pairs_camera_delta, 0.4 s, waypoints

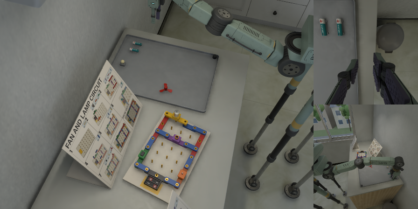R -11 -447 1647, -3 58 82, 29 -78 56, 28. Base. Camera 1227, 3 -58 -82

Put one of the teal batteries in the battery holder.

position x=-1 y=+1 z=+0 rotation rx=+0.1 ry=+0.0 rz=+0.0 | base forward=+38 left=+41 turn_left=+0.0
